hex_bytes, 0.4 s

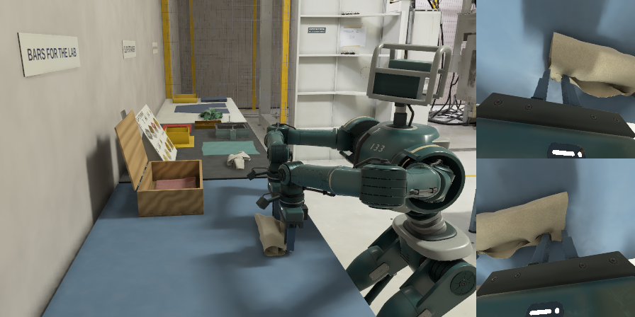R 124 537 1203, -1 100 0, -7 0 100, 24. L 141 537 1004, -1 100 1, -8 -1 100, 25. Base. Camera 563, 0 28 96, 100 0 0

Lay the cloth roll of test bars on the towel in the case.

76C8006BB804802875C397297A26B3800800800C49800800800
